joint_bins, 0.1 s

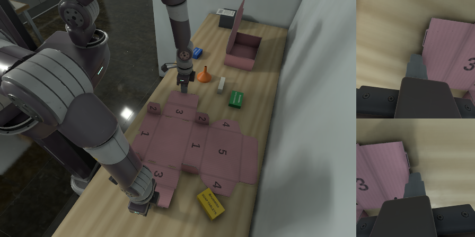R joints 12 44 34 89 -1 13 -11, 424 -266 29, 0 -1 -100, 1 -100 1, 0. L joints 12 44 33 92 -2 11 -9, 416 268 29, 1 1 -100, 1 -100 -1, 0. Torso joints 752. Base. Camera 560 -401 714, -15 58 -80, 97 26 0

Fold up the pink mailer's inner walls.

127 124 127 131 128 130 129 1 126 123 128 131 128 130 130 1 128 128 128 128
